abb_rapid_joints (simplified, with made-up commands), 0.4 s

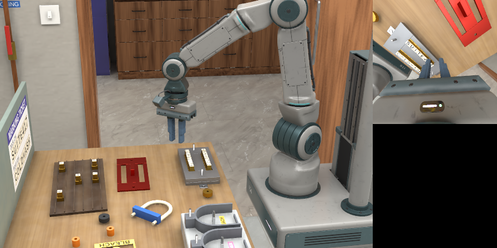R joints -29 3 -47 125 3 53 -72, 400 -101 94, -1 0 -100, 80 -60 0, 21. Torso joints 429. Base. Camera 578 1313 737, -13 -91 -39, -99 14 0
MoveAbsJ [-28.8,3.5,-46.6,124.6,2.7,53.3,-72.4], v10, fine, tool0;
g_MoveTo 21.1;
Set_torso [429.1];
Set_base [0.0,0.0,0.0];

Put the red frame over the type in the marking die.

MoveAbsJ [-29.8,18.6,-47.4,110.4,15.8,57.8,-39.5], v300, fine, tool0;
